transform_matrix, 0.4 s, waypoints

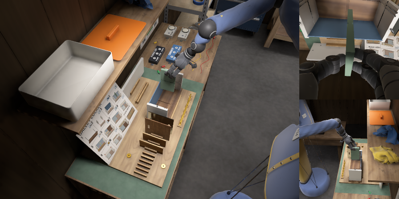R 789 -335 358, 49 8 -87, -10 99 4, 8, tips 0 -16 176, 15 14 178, -15 14 178. Base. Camera 468 570 1332, 28 -54 -79, -90 -44 -1
matrix: -0.865 -0.096 0.492 0.789 -0.063 0.994 0.084 -0.335 -0.497 0.041 -0.867 0.358; gripper: 0.008; thumb: 0.000 -0.016 0.176; index: 0.015 0.014 0.178; middle: -0.015 0.014 0.178
base: 0.000 0.000 0.000

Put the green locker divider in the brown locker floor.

matrix: -0.863 -0.095 0.497 0.799 -0.062 0.995 0.083 -0.339 -0.502 0.040 -0.864 0.243; gripper: 0.000; thumb: 0.000 0.009 0.162; index: 0.015 -0.006 0.168; middle: -0.015 -0.005 0.169
base: 0.000 0.000 -0.001
